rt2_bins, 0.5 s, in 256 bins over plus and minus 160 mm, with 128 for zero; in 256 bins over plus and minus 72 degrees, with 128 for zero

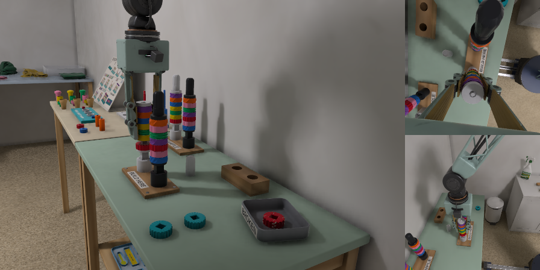R 864 -33 136, 0 0 -100, -100 -1 0, 44. Camera 559 -885 377, 48 83 -27, 87 -49 3

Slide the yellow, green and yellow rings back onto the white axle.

0 128 128 118 128 128 128 205
